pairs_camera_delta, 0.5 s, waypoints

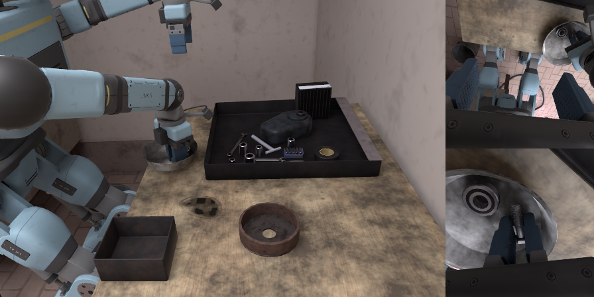R -119 20 932, 7 86 51, 65 35 -67, 15. L -110 -285 963, 7 86 51, -6 52 -85, 94. Camera 519, -7 -86 -51

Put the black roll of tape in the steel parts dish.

R: position x=+0 y=+2 z=+1 grip=+15 | L: position x=+0 y=+0 z=+0
